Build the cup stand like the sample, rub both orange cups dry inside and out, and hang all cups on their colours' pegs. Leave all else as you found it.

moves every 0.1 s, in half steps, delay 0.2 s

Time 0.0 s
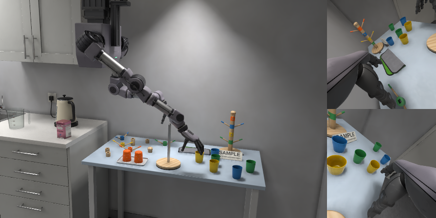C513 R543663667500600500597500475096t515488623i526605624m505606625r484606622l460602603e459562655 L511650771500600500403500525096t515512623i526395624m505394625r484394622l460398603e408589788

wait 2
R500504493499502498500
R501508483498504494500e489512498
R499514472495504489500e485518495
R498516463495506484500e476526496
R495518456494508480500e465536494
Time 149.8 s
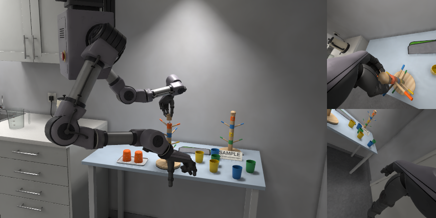C513 R518636517523597493577487563096t515488623i526605624m505606625r489540566l473537559e416576474 L508614689511598481548478415032t515478624i522431625m505431625r488457555l472460550e448573629

L500508500
L500504500
L500502500
hold
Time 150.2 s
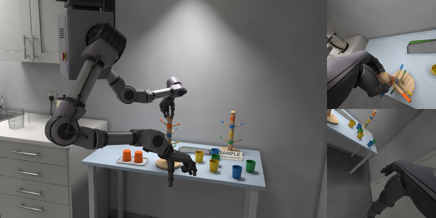C513 R518636517523597493577487563096t515488623i526605624m505606625r489540566l473537559e416576474 L508617689511598481548478415032t515478624i522431625m505431625r488457555l472460550e448573629

hold
L500502500
L500504500
L500506500
L500508500
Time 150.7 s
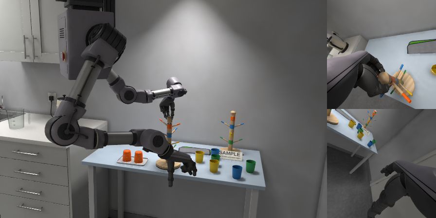C513 R518636517523597493577487563096t515488623i526605624m505606625r489540566l473537559e416576474 L508617689511598481548478415032t515478624i522431625m505431625r488457555l472460550e448573629

L500500500
hold
hold
hold
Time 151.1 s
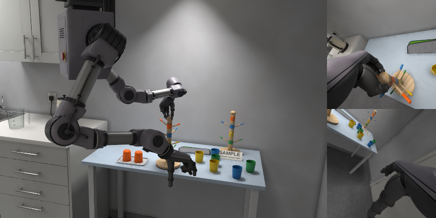C513 R518636517523597493577487563096t515488623i526605624m505606625r489540566l473537559e416576474 L508617689511598481548478415031t515477624i522431625m505431625r488457555l472460550e448573630

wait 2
L501502497503506501500
L502502496503518501500t503484496i499509498m500509497l500500501
L504502495503556501500t503482496i499510498
L505502497500596500500
L505504497500620500500m500510497
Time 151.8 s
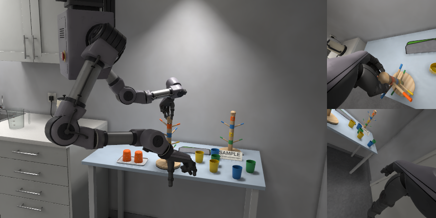C513 R518636517523597493577487563096t515488623i526605624m505606625r489540566l473537559e416576474 L508617689507598481533479408030t516476624i522431625m505431625r488457555l472460551e446575628

L505504497500624500500t501484496i499511497
L505504492500624500500
L503504493499624498500
L502504492499622498500
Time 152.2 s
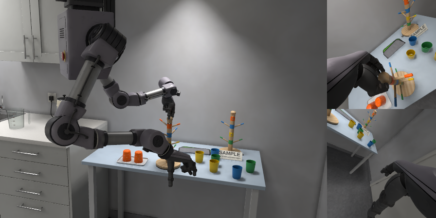C513 R518636517523597493577487563096t515488623i526605624m505606625r489540566l473537559e416576474 L508617689489598482451479415030t516476624i522431625m505431626r488457555l472460551e437580630

L500504493499622498500
L499504491499624498500
L497504492499624498500
L496504491500626500500
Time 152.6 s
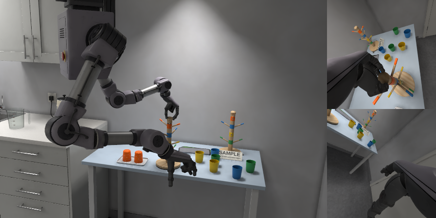C513 R518636517523597493577487563096t515488623i526605624m505606625r489540566l473537559e416576474 L509617688479598496404479482030t515476624i522431625m505431626r488457555l472460551e432579639

L495504492498622501500
L494504494498622501500
L492504495497624499500
L491504497498622501500
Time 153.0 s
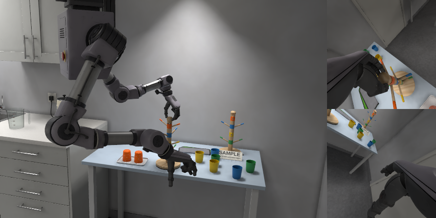C513 R518636517523597493577487563096t515488623i526605624m505606625r489540566l473537559e416576474 L508617688484598514426479563030t515476624i522431625m505431626r488457555l472460551e439571648

L492502498498616501500
L494502499498572501500
L496502501498528501500
L497502499
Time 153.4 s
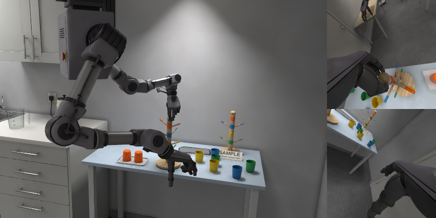C513 R518636517523597493577487563096t515488623i526605624m505606625r489540566l473537559e416576474 L508617688498598520488479597030t515476624i522431625m505432625r488457555l472460551e450561650

hold
L498500501500500500500
hold
hold
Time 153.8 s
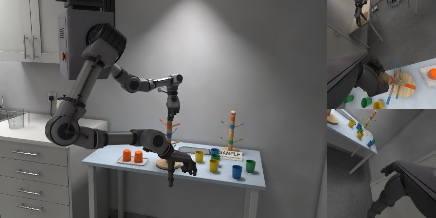C513 R518636517523597493577487563096t515488623i526605624m505606625r489540566l473537559e416576474 L508617688498598520491479597030t515476624i522431625m505432626r488457555l472460551e451561650

hold
L497502499500492500500t502485497i499508498m500508497
L497502499500478500500t501494499i500503499m500504499
L500504500500440500500t501500500i500499500m500499500
L501504502500402500500t501500500
